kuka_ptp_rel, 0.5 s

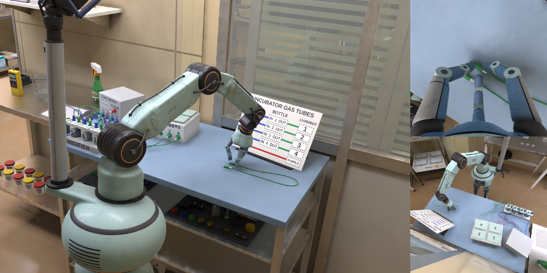R joints 23 55 70 19 58 57, 571 -186 30, 0 26 -97, -2 -97 -26, 19, tips 0 -18 147, 15 9 146, -15 9 146. Torso joints 314. Base. Camera -1013 -704 897, 84 35 -42, 41 -91 5

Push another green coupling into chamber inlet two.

PTP_REL {A1 -0.06, A2 0.68, A3 -0.01, A4 0.14, A5 -0.65, A6 -0.20}
GRIP(19.7)
